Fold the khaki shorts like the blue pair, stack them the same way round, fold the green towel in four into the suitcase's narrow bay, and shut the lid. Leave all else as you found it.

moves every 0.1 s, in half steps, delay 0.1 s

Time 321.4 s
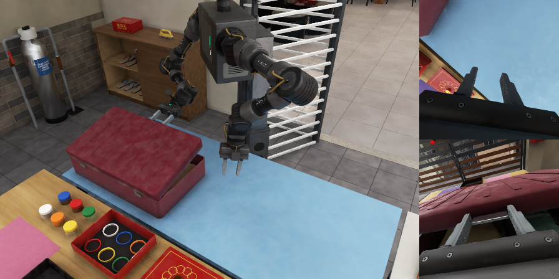C535 R429725603444520420418500557070e440695711 L515725506487598483599514503045e564618483

R502550502
R502544500504502501500
R500534500
R498524498
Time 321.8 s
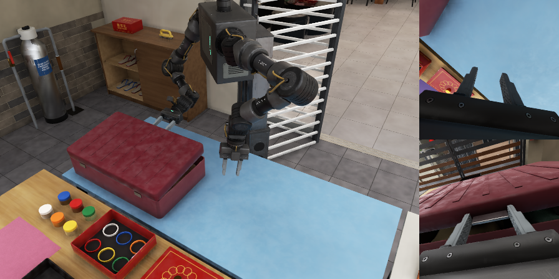C535 R430734605444521420418500557070e443697710 L515725506487598483599514503045e564618483

hold
R497504495
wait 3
R497502495
hold
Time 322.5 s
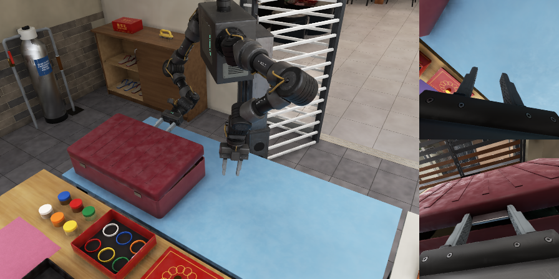C535 R430736605444521420418500557070e443698710 L515725506487598483599514503045e564618483

R497506495
R497508495
R497510497
R497510497
